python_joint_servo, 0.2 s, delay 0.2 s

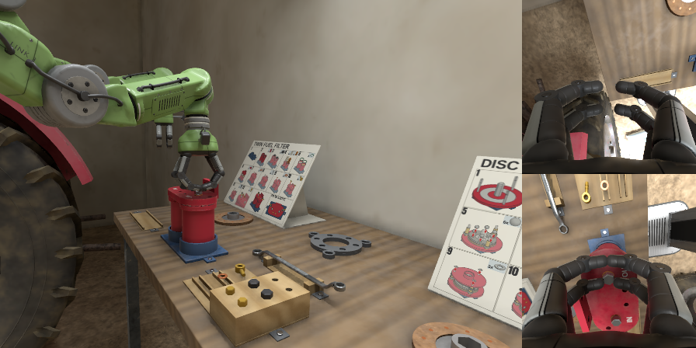R joints -26 -3 50 59 116 144 -25, 474 -33 958, -2 -14 -99, -99 14 0, 0, tips 18 -8 130, 18 4 131, -18 13 131, -18 -15 131. L joints 30 15 58 33 51 -135 97, 528 458 1032, 0 0 -100, -24 -97 0, 15, tips 19 15 131, 18 -16 131, -18 -15 131, -18 16 131. Torso joints 825. Base. Camera 195 -734 1109, 54 83 -14, 84 -54 2
right.servo_j([-0.460, -0.048, 0.875, 1.032, 2.030, 2.510, -0.433])
right.gripper.move(0.000)
right.move_thumb(0.018, -0.008, 0.130)
right.move_index(0.018, 0.004, 0.131)
right.move_middle(-0.018, 0.013, 0.131)
right.move_ring(-0.018, -0.015, 0.131)
left.servo_j([0.527, 0.257, 1.017, 0.581, 0.884, -2.362, 1.689])
left.gripper.move(0.015)
left.move_thumb(0.019, 0.015, 0.131)
left.move_index(0.018, -0.016, 0.131)
left.move_middle(-0.018, -0.015, 0.131)
left.move_ring(-0.018, 0.016, 0.131)
torso.move(0.825)
base.move(0.000, 0.000, 0.000)

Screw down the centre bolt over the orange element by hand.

right.servo_j([-0.428, 0.050, 0.711, 1.127, 1.949, 2.750, 0.359])
right.gripper.move(0.001)
right.move_thumb(0.018, -0.006, 0.129)
right.move_index(0.018, 0.001, 0.128)
right.move_middle(-0.018, 0.009, 0.129)
right.move_ring(-0.018, -0.012, 0.129)
left.move_thumb(0.019, 0.016, 0.131)
